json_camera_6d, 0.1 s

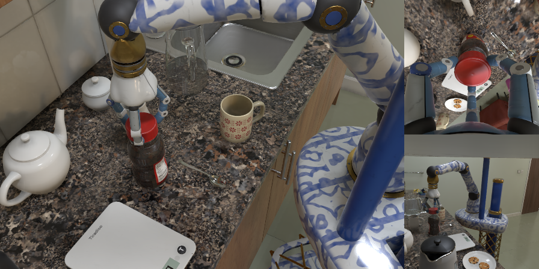R -126 -19 864, 1 67 74, 89 33 -32, 57, tips 0 -35 145, 33 19 146, -32 19 146. Camera 796, -2 -67 -74
{"arm": {"position": [-0.126, -0.019, 0.864], "rotation": [0.461, -0.661, 0.592, 0.887, 0.335, -0.317], "gripper": 0.057, "thumb": [0.000, -0.035, 0.145], "index": [0.033, 0.019, 0.146], "middle": [-0.032, 0.019, 0.146]}}

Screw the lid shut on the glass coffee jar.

{"arm": {"position": [-0.124, -0.013, 0.871], "rotation": [0.462, -0.660, 0.592, 0.886, 0.330, -0.325], "gripper": 0.043, "thumb": [0.000, -0.005, 0.132], "index": [-0.007, -0.004, 0.123], "middle": [0.007, -0.001, 0.126]}}
